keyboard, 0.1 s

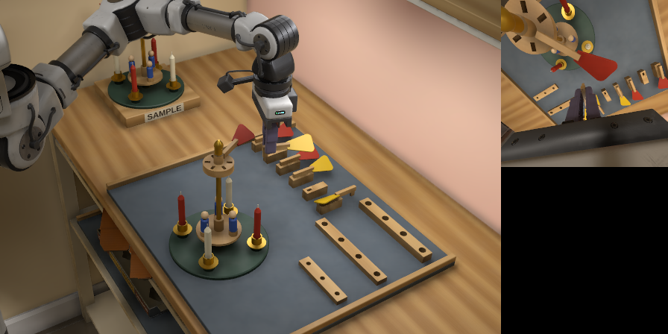R 52 762 1081, 0 100 -1, -24 1 97, 7. Base. Camera 973, 1 60 80, 100 -2 0

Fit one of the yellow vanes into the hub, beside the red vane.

> a14 r13 s12 e2 x7
